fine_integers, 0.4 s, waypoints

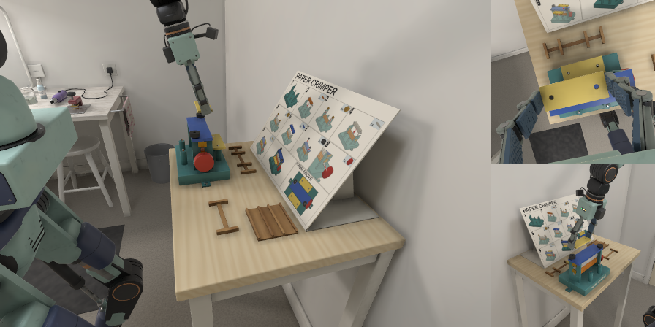R 411 237 191, 27 1 -96, 0 -100 -1, 99. Base. Camera 329 -490 399, 25 84 -49, 96 -27 2
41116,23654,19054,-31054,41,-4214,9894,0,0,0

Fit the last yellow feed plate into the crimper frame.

33269,21102,15283,-31122,62,-4058,9320,1,-2,2
